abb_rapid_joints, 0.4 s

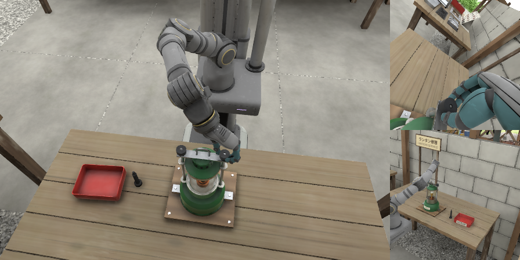R joints 47 52 83 67 -26 74 -48, 549 56 292, 0 -2 -100, 38 92 -2, 18, tips 12 23 104, 17 55 106, 3 53 104. Torso joints 476. Base. Camera 908 44 868, -59 -11 -80, -15 99 -2
MoveAbsJ [46.6,52.2,83.2,67.1,-26.2,73.7,-48.2], vmax, fine, tool0;
g_MoveTo 18.4;
Set_thumb [11.8,22.6,104.2];
Set_index [17.1,54.8,105.6];
Set_middle [3.5,52.6,104.1];
Set_torso [475.6];
Set_base [0.0,0.0,0.0];

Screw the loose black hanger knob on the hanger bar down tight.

MoveAbsJ [51.8,21.0,68.7,91.6,-26.5,45.0,11.3], vmax, fine, tool0;
g_MoveTo 3.7;
Set_thumb [15.4,46.2,96.1];
Set_index [16.6,36.8,99.3];
Set_middle [3.7,47.3,102.0];
Set_base [0.1,0.0,0.0];
